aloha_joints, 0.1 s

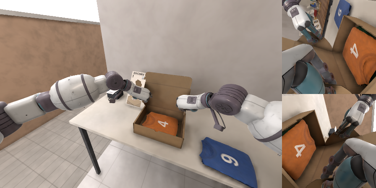R joints 99 48 -65 117 54 -51 -27, 782 -69 187, 71 -6 -70, 12 99 4, 0, tips 22 38 152, 34 55 152, 5 57 153. L joints 100 57 -66 109 85 -42 -62, 806 164 185, 71 -7 -70, 6 100 -4, 0, tips 22 -38 152, 32 -56 153, 5 -56 152. Torso joints 372. Base. Head 17 29. Camera 241 26 548, 84 25 -49, 29 -96 0
[1.753, 1.000, -1.144, 1.899, 1.480, -0.738, -1.075, 0.00, 0.022, -0.038, 0.152, 0.032, -0.056, 0.153, 0.005, -0.056, 0.152, 1.736, 0.841, -1.141, 2.040, 0.947, -0.890, -0.469, 0.00, 0.022, 0.038, 0.152, 0.034, 0.055, 0.152, 0.005, 0.057, 0.153, 0.372, 0.000, 0.000, 0.000, 0.291, 0.510]

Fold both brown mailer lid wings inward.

[1.753, 0.999, -1.145, 1.898, 1.479, -0.738, -1.075, 0.00, 0.024, -0.065, 0.143, 0.028, -0.043, 0.146, 0.006, -0.051, 0.149, 1.736, 0.840, -1.143, 2.036, 0.949, -0.888, -0.472, 0.00, 0.024, 0.064, 0.143, 0.029, 0.044, 0.146, 0.006, 0.052, 0.150, 0.372, 0.000, 0.000, 0.000, 0.291, 0.510]
